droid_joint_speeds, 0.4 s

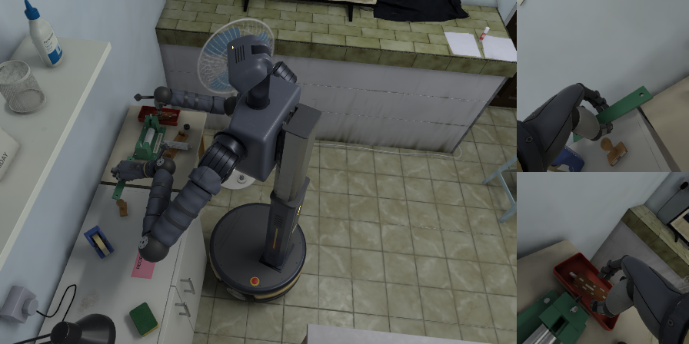R joints 35 3 -33 82 -15 -98 78, 621 -130 66, 9 6 -99, 63 -77 1, 49, tips 16 13 125, 24 74 125, 6 79 126, -10 40 66, -21 39 60. L joints 21 62 -52 137 -15 -87 87, 471 291 153, 46 18 -87, -80 -33 -50, 25, tips 15 -26 125, 23 -65 125, 6 -66 125, -10 -42 59, -22 -41 54. Torso joints 727. Base. Camera -339 827 1418, 23 -52 -82, -89 -46 4

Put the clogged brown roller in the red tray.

[-0.05, 0.26, -0.13, 0.42, 0.35, 0.14, -0.47, 0.55, -0.002, 0.007, 0.001, 0.000, 0.000, 0.000, 0.001, -0.002, 0.000, 0.000, 0.000, 0.000, 0.000, 0.000, 0.000, 0.00, 0.00, 0.00, 0.00, 0.00, 0.00, 0.00, 0.91, 0.002, -0.011, -0.004, 0.001, 0.003, 0.000, 0.000, 0.005, -0.001, 0.000, -0.003, -0.008, -0.001, 0.000, -0.004, -0.001, 0.000, 0.000, 0.000]
